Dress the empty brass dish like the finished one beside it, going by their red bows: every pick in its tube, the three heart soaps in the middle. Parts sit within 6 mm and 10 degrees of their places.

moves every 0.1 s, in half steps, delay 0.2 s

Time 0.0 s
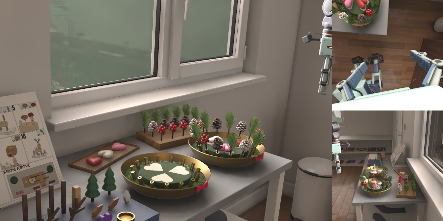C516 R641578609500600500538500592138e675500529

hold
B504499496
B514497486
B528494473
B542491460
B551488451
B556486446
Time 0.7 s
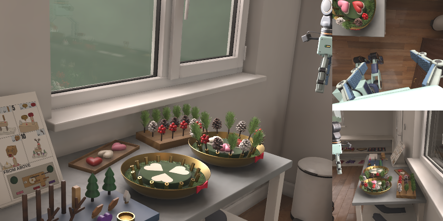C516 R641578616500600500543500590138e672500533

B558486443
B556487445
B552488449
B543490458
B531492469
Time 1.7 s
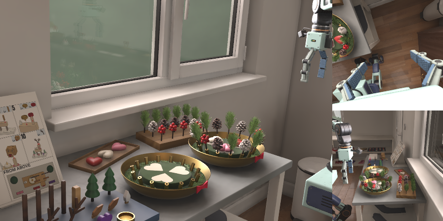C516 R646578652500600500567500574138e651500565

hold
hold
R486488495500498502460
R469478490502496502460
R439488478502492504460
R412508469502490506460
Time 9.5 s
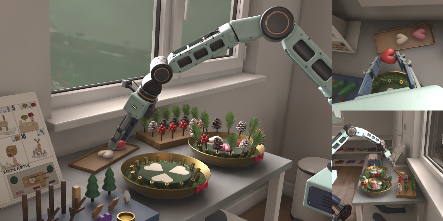C516 R475621573457588521546501589055e583516548

R597500453500548498500
R597502453500548498500
R595502455500548496500
R593506455500548496500
R589512457502546498500
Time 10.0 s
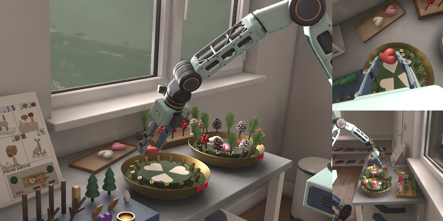C516 R502620561471588537580502560055e593506528

R564522470502536498500
R535528482500526498500
R512520493
R502508496500504498500
hold
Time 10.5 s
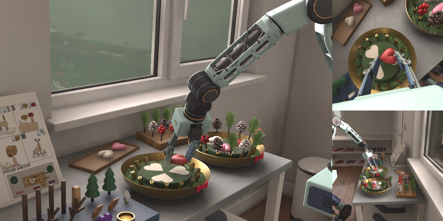C516 R519625553485588545595501530055e595506521

hold
hold
R500506502498500500500
R502514504498502500500
R502520504
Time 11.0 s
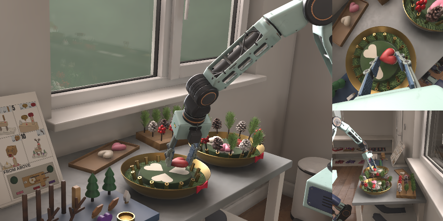C516 R519626553486589544596500529055e594506521

R500520500
R500514498
R500508500500500500510
hold
hold
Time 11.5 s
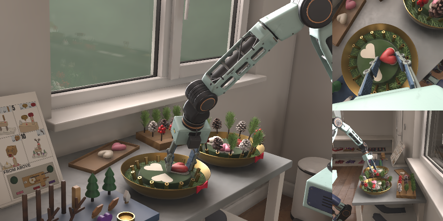C516 R519630553487589544596500529055e592508521

hold
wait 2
R500478494500498500500
R498460496500492500500
R476458527500478502500
R452470563500466500500
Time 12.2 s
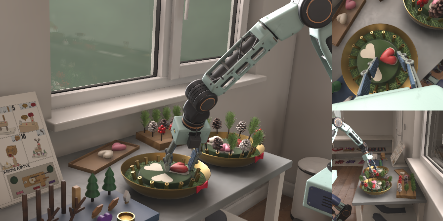C516 R519628553487589544596500529065e593507521

R437486585500458500500
R433500588500456502500
R433508588502456502500
R433508590502456502500
R433506590500456502500
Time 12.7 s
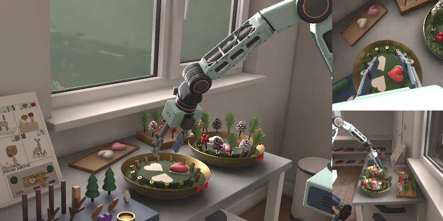C516 R507622568473589538582500557065e594506532

R433506590500456502500
R433508592500456502500
R433508590500456502500
R435506590500456502500
R435506590500456502500
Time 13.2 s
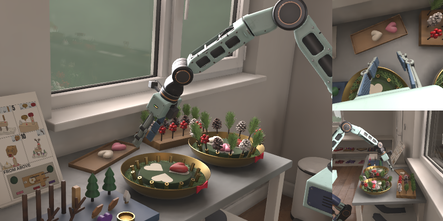C516 R487624595460589523549500587065e588519564

R435510590500458502500
R435516584502458504500
R453528559502468504500
R470532534502478502500
R485520511502488502500
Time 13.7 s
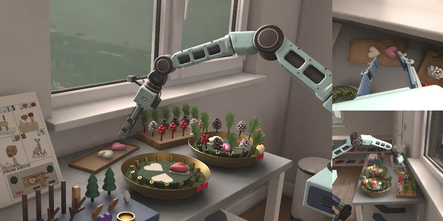C516 R469627619453588505511500599065e582547587

hold
hold
hold
R500502500
hold
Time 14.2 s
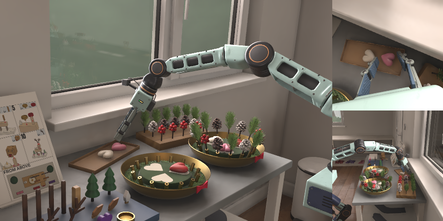C516 R467630621452588502503499600065e580552588

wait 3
R500500498
hold
R500500498
hold
hold
R498510500498500500500
R494522500498500498500
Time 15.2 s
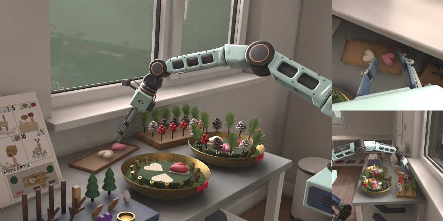C516 R467631621452588502503499600065e580552588

R490536499
R488540499
R490536499
R492526500
R496514500
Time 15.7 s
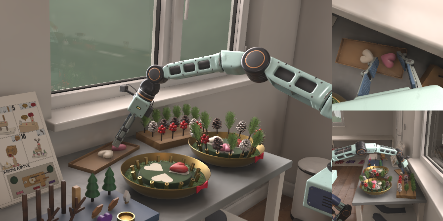C516 R465638621453588501503500600065e577559588

hold
hold
hold
R500500500500500500488
hold
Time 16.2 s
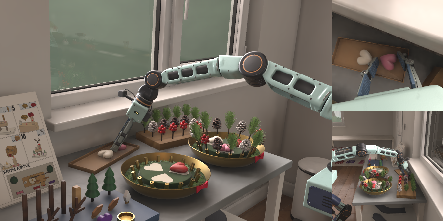C516 R464641621453588501503500600065e576560588

hold
hold
R500500500500500500496
hold
hold
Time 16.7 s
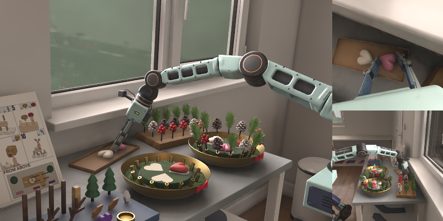C516 R464641621453588501503500600055e576560588

R500482500
R500462496500506500500
R509448478500528500500e513430483
R520450457498552498500
R532462440500564498500
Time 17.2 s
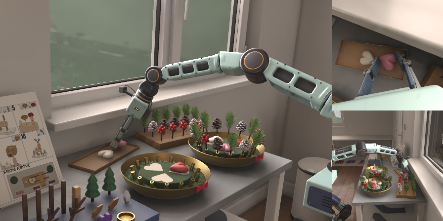C516 R464636620453588504508500600055e577557587

R538476430500568498500
R542484426500570498500
R542486428498568498500
R540488424498570498500
R540488426500570498500
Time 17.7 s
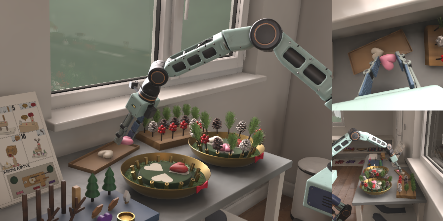C516 R474628603464588530564501577055e577531565

R540486424500570498500
R542486424500570498500
R542488424500570498500
R541490422500568498500
R541490420498570496500
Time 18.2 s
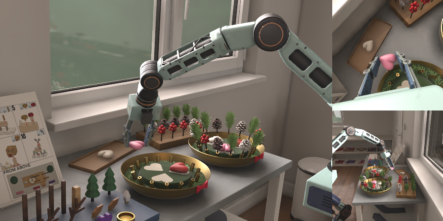C516 R485624583488588545597501522055e572526539

R543490422498568496500e478530469
R543490420500570498500e481530475
R543490422500568498500e481530477
R543492420498570498500
R541498420498570498500
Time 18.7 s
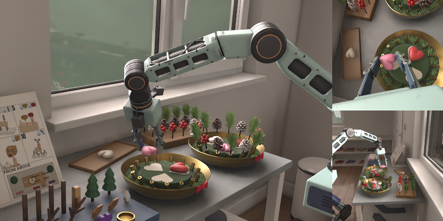C516 R497620562518588543591501459055e567531527

R538514426498570498500
R536532434498566498500
R522538457498550498500
R511536481498534500500
R502522496498518500500
